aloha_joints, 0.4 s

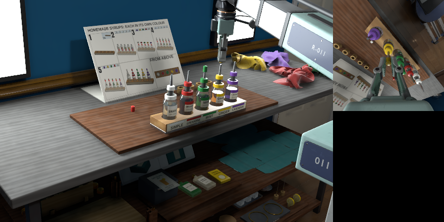R joints 106 99 105 105 0 -99 115, -136 -635 224, 0 0 -100, 66 75 0, 13. Torso joints 655. Base. Camera 900 277 588, -60 -69 -39, -77 64 5
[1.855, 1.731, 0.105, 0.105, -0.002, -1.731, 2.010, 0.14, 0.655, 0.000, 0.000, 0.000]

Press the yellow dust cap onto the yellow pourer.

[1.854, 1.701, 0.104, 0.104, -0.001, -1.700, 2.011, 0.00, 0.655, 0.000, 0.000, 0.000]
